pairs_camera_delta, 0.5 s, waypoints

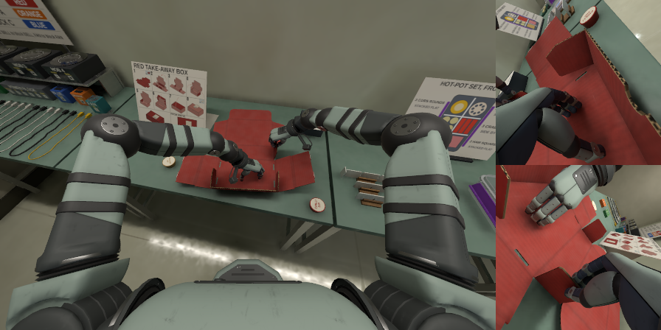R 124 -87 728, 3 37 93, -100 -7 6, 0, tips 12 32 105, 18 43 104, 3 44 106, -11 41 102. L 14 54 694, -10 60 80, -96 15 -23, 64, tips 12 0 104, 18 -76 106, 4 -77 105, -10 -79 102. Base. Head 0 54. Camera 1432, 0 -59 -81

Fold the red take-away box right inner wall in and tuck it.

R: position x=-3 y=+33 z=-25 rotation rx=-2.0 ry=+0.1 rz=+0.7 grip=+1 thumb thumb_x=+1 thumb_y=+15 thumb_z=-6 index index_x=-1 index_y=-4 index_z=-1 middle middle_x=+1 middle_y=-5 middle_z=-2 ring ring_x=+1 ring_y=-4 ring_z=-2 | L: position x=-4 y=+8 z=+8 rotation rx=-0.7 ry=-1.8 rz=+1.0 grip=+7 thumb thumb_x=+0 thumb_y=+0 thumb_z=+0 index index_x=-1 index_y=-7 index_z=-1 middle middle_x=+0 middle_y=-6 middle_z=+1 ring ring_x=+0 ring_y=+0 ring_z=+0 | base forward=+0 left=+0 turn_left=+0.0
